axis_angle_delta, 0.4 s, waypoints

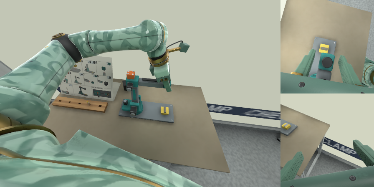R 290 -471 353, 77 40 -50, 61 -69 38, 110. L 440 14 278, 10 -43 -90, -97 -23 0, 52. Base. Head 21 52. Camera 125 27 580, 57 22 -79, 36 -93 0

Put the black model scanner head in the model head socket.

right position: 0.0 0.0 0.0
left position: 0.3 5.1 6.9; rotation: 0.59 -0.52 -0.61 7.6
base: 0.0 0.0 0.0
